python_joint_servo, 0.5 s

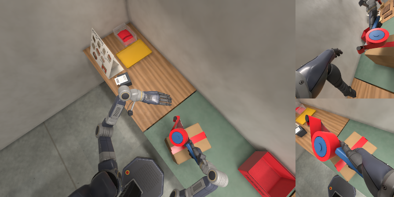R joints -26 48 15 83 20 -115 30, 477 48 339, -52 47 -71, 85 23 -48, 0, tips 68 96 77, 22 47 82, 5 40 74, -12 40 69, -29 46 64. L joints 69 67 -43 80 97 -82 -55, 539 377 454, 42 -18 -89, -55 73 -41, 96, tips 15 25 116, 21 -119 116, 4 -120 117, -12 -120 114, -28 -113 96. Torso joints 702. Base. Camera 346 200 1266, 18 28 -94, 77 -63 -4
right.servo_j([-0.454, 0.839, 0.254, 1.454, 0.341, -2.005, 0.532])
right.gripper.move(0.000)
right.move_thumb(0.068, 0.096, 0.077)
right.move_index(0.022, 0.047, 0.082)
right.move_middle(0.005, 0.040, 0.074)
right.move_ring(-0.012, 0.040, 0.069)
right.move_little(-0.029, 0.046, 0.064)
left.servo_j([1.201, 1.162, -0.744, 1.388, 1.693, -1.427, -0.958])
left.gripper.move(0.096)
left.move_thumb(0.015, 0.025, 0.116)
left.move_index(0.021, -0.119, 0.116)
left.move_middle(0.004, -0.120, 0.117)
left.move_ring(-0.012, -0.120, 0.114)
left.move_little(-0.028, -0.113, 0.096)
torso.move(0.702)
base.move(0.000, 0.000, 0.000)

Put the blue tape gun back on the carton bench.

right.servo_j([-0.453, 0.834, 0.258, 1.460, 0.348, -2.000, 0.528])
right.move_thumb(0.064, 0.096, 0.080)
right.move_index(0.022, 0.046, 0.078)
right.move_middle(0.005, 0.041, 0.069)
right.move_ring(-0.012, 0.040, 0.065)
right.move_little(-0.029, 0.046, 0.062)
left.servo_j([1.285, 0.914, -0.862, 1.903, 1.373, -1.183, -0.506])
left.move_thumb(0.015, 0.029, 0.114)
left.move_index(0.021, -0.122, 0.114)
left.move_middle(0.004, -0.123, 0.115)
left.move_ring(-0.012, -0.123, 0.112)
left.move_little(-0.028, -0.117, 0.093)
